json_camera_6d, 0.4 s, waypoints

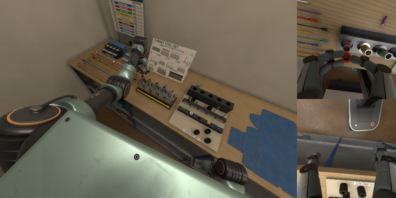R 307 394 567, 0 54 84, -91 -35 23, 126, tips 0 -75 146, 12 74 147, -12 74 147. L -50 -210 793, -1 54 84, 89 39 -24, 13, tips 0 17 130, 12 -13 131, -12 -12 131. Base. Head 24 57. Camera 737, 0 -55 -84
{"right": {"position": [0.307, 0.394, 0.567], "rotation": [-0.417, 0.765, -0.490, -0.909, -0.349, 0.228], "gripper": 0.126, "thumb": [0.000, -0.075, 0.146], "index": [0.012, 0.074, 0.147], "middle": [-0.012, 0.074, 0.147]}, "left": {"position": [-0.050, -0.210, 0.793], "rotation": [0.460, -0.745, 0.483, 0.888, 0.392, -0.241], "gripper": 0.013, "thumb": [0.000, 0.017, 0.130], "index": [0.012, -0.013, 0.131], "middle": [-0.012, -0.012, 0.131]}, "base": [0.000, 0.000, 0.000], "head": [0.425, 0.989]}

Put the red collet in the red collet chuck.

{"right": {"position": [0.307, 0.394, 0.567], "rotation": [-0.414, 0.761, -0.499, -0.910, -0.344, 0.231], "gripper": 0.126, "thumb": [0.000, -0.075, 0.146], "index": [0.012, 0.074, 0.147], "middle": [-0.012, 0.074, 0.147]}, "left": {"position": [-0.049, -0.202, 0.807], "rotation": [0.460, -0.747, 0.479, 0.888, 0.403, -0.224], "gripper": 0.000, "thumb": [0.000, 0.014, 0.128], "index": [0.012, -0.009, 0.128], "middle": [-0.012, -0.010, 0.130]}, "base": [0.000, 0.000, 0.000], "head": [0.423, 0.989]}
